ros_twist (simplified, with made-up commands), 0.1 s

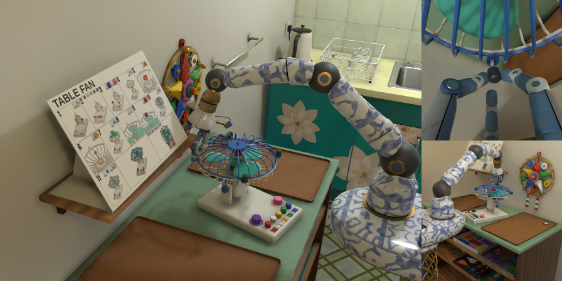R 700 122 245, 27 16 -95, -5 99 15, 22, tips 0 -12 147, 18 12 149, -21 12 147. Base. Camera 95 1341 1007, 35 -81 -47, -91 -41 2

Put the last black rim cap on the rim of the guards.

twist: {linear: {x: 0.006, y: -0.010, z: -0.015}, angular: {x: 0.31, y: 0.15, z: -0.09}}
gripper: {position: 0.008}
thumb: {thumb_x: 0.000, thumb_y: 0.000, thumb_z: 0.000}
index: {index_x: 0.000, index_y: 0.000, index_z: 0.000}
middle: {middle_x: 0.000, middle_y: 0.000, middle_z: 0.000}
cmd_vel: {linear: {x: 0.000, y: 0.000}, angular: {z: 0.00}}
